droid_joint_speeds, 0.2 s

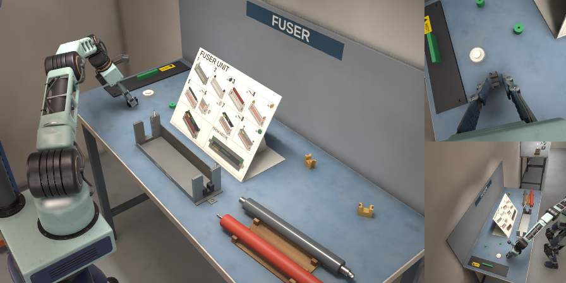R joints -63 72 -10 39 -16 59 73, 497 585 33, 42 -4 -91, -10 -100 0, 37. Torso joints 389. Base. Camera -149 -879 1013, 46 65 -61, 81 -59 -2

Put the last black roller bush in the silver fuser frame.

[0.02, 0.05, 0.00, -0.04, 0.00, -0.02, -0.01, 0.74, 0.000, 0.000, 0.000, 0.00]
